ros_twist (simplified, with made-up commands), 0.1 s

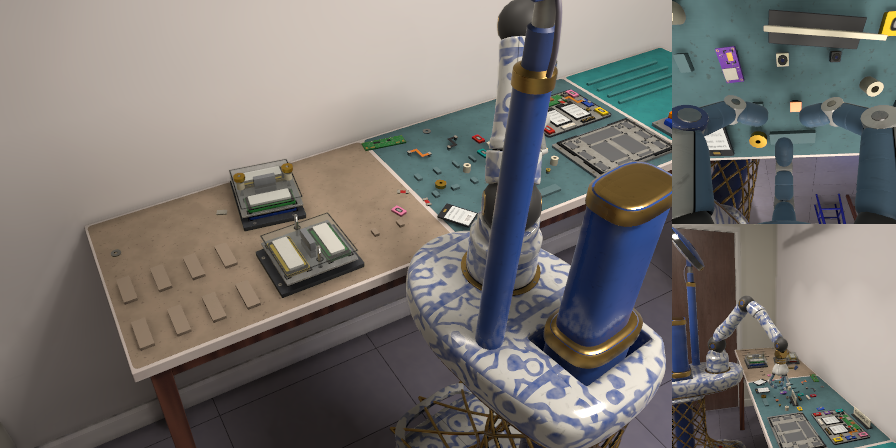R 333 -373 73, 0 0 -100, -65 -76 1, 32, tips 0 -25 133, 20 12 132, -20 12 132. Base. Camera -571 807 1046, 64 -42 -64, -57 -82 -4

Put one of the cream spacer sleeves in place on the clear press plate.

twist: {linear: {x: 0.000, y: 0.000, z: 0.000}, angular: {x: 0.00, y: 0.00, z: 0.00}}
gripper: {position: 0.033}
thumb: {thumb_x: 0.000, thumb_y: 0.000, thumb_z: 0.000}
index: {index_x: 0.000, index_y: 0.000, index_z: 0.000}
middle: {middle_x: 0.000, middle_y: 0.000, middle_z: 0.000}
cmd_vel: {linear: {x: -0.015, y: -0.178}, angular: {z: 0.00}}
